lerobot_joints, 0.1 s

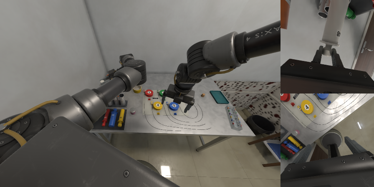R joints 131 -9 -132 105 -34 28 -157, 457 -1 306, 0 0 -100, 0 -100 0, 110. L joints 83 -11 101 62 66 72 -9, 470 515 265, -71 64 -30, -66 -75 -2, 29. Torso joints 826. Base. Camera 121 35 720, 60 29 -74, 44 -90 0
{"right_j1.pos": 130.8, "right_j2.pos": -8.6, "right_j3.pos": -132.1, "right_j4.pos": 105.1, "right_j5.pos": -34.2, "right_j6.pos": 28.4, "right_j7.pos": -157.4, "right_grip.pos": 100, "left_j1.pos": 83.2, "left_j2.pos": -11.4, "left_j3.pos": 100.9, "left_j4.pos": 62.0, "left_j5.pos": 66.0, "left_j6.pos": 71.9, "left_j7.pos": -9.4, "left_grip.pos": 26, "t1.pos": 826.5, "forward.pos": 0.0, "left.pos": 0.0, "turn_left.pos": 0.0}

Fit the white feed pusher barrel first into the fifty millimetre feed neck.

{"right_j1.pos": 130.8, "right_j2.pos": -8.6, "right_j3.pos": -132.1, "right_j4.pos": 105.1, "right_j5.pos": -34.2, "right_j6.pos": 28.4, "right_j7.pos": -157.4, "right_grip.pos": 100, "left_j1.pos": 82.9, "left_j2.pos": -11.1, "left_j3.pos": 101.7, "left_j4.pos": 61.4, "left_j5.pos": 65.4, "left_j6.pos": 72.3, "left_j7.pos": -8.8, "left_grip.pos": 0, "t1.pos": 826.5, "forward.pos": 0.0, "left.pos": 0.0, "turn_left.pos": 0.0}
